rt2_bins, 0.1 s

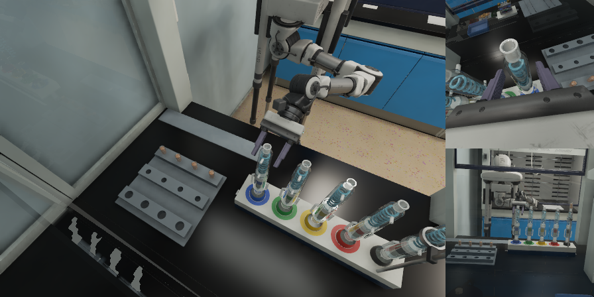R 826 176 325, 84 -8 -53, -9 -100 0, 60. Base. Camera 1169 265 862, -47 -32 -82, -51 86 -4

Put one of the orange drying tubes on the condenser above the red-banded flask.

0 117 128 129 128 128 128 115 128 128 128
